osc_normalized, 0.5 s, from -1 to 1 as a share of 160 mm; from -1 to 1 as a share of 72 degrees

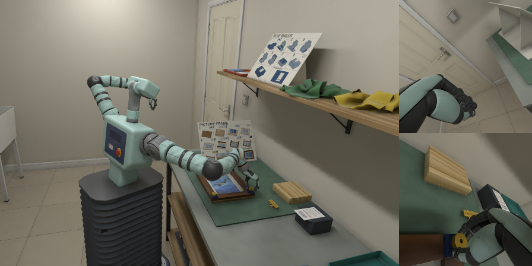R 465 -527 896, 0 1 -100, 36 -93 -1, 18, tips 11 23 104, 20 55 105, 5 54 104. L 410 362 1155, 1 0 -100, -100 3 -1, 0, tips 12 -36 104, 20 -41 105, 6 -43 105. Base. Camera -617 -1249 1635, 65 69 -33, 74 -67 5

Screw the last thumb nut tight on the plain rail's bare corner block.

[0.002, 0.005, 0.003, 0.001, -0.002, -0.188, 0.92, 0.000, 0.000, 0.000, 0.000, 0.000, 0.000, 0.000, 0.000, 0.000, 0.000, 0.000, 0.000, 0.000, 0.000, 0.000, 1.00, 0.000, 0.000, 0.000, 0.000, 0.000, 0.000, 0.000, 0.000, 0.000, 0.000, 0.000, 0.000]
